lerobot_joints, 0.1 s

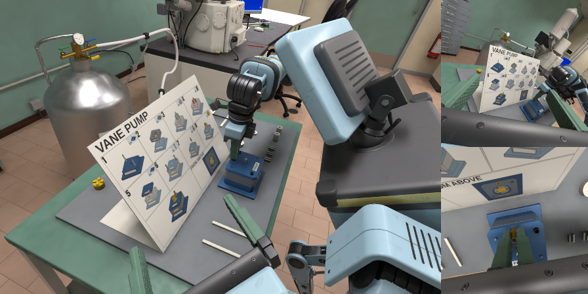R joints 147 15 -90 97 -67 92 82, 453 -5 110, -1 1 -100, 1 -100 -1, 9. L joints 46 69 54 115 -60 78 9, 389 417 330, 71 -68 -16, -62 -72 32, 110. Torso joints 284. Base. Camera 312 562 588, 25 -74 -62, -92 -38 9
{"right_j1.pos": 147.0, "right_j2.pos": 14.7, "right_j3.pos": -90.4, "right_j4.pos": 97.2, "right_j5.pos": -67.4, "right_j6.pos": 92.2, "right_j7.pos": 82.2, "right_grip.pos": 8, "left_j1.pos": 45.7, "left_j2.pos": 69.3, "left_j3.pos": 53.5, "left_j4.pos": 115.0, "left_j5.pos": -59.6, "left_j6.pos": 77.7, "left_j7.pos": 9.5, "left_grip.pos": 100, "t1.pos": 284.2, "forward.pos": 0.0, "left.pos": 0.0, "turn_left.pos": 0.0}

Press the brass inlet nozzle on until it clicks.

{"right_j1.pos": 147.0, "right_j2.pos": 14.7, "right_j3.pos": -90.3, "right_j4.pos": 97.1, "right_j5.pos": -67.4, "right_j6.pos": 92.3, "right_j7.pos": 82.2, "right_grip.pos": 21, "left_j1.pos": 45.7, "left_j2.pos": 69.3, "left_j3.pos": 53.5, "left_j4.pos": 115.0, "left_j5.pos": -59.7, "left_j6.pos": 77.7, "left_j7.pos": 9.5, "left_grip.pos": 100, "t1.pos": 284.6, "forward.pos": -0.1, "left.pos": -0.3, "turn_left.pos": 0.0}
